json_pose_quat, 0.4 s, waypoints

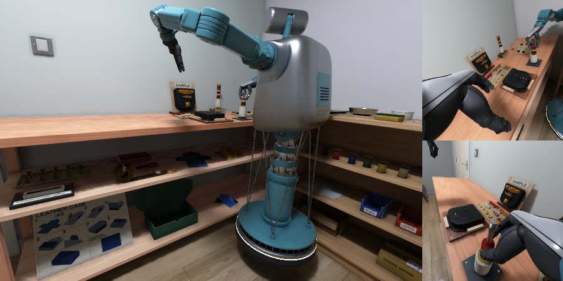R 385 -81 970, -23 44 -87, 89 46 1, 16, tips 15 23 124, 15 65 126, 6 45 63. L 356 450 1102, -19 -28 -94, -82 58 0, 81, tips 15 1 124, 21 -95 126, 5 -95 125. Base. Camera -459 1005 996, 70 -67 -24, -68 -73 5
{"right": {"position": [0.385, -0.081, 0.970], "rotation": [0.218, -0.500, -0.827, -0.135], "gripper": 0.016, "thumb": [0.015, 0.023, 0.124], "index": [0.015, 0.065, 0.126], "middle": [0.006, 0.045, 0.063]}, "left": {"position": [0.356, 0.450, 1.102], "rotation": [0.152, 0.454, -0.874, 0.080], "gripper": 0.081, "thumb": [0.015, 0.001, 0.124], "index": [0.021, -0.095, 0.126], "middle": [0.005, -0.095, 0.125]}, "base": [0.000, 0.000, 0.000]}

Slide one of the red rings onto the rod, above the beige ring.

{"right": {"position": [0.388, -0.086, 0.970], "gripper": 0.028, "thumb": [0.015, 0.014, 0.124], "index": [0.015, 0.076, 0.126], "middle": [0.006, 0.045, 0.065]}, "left": {"index": [0.021, -0.096, 0.125]}}
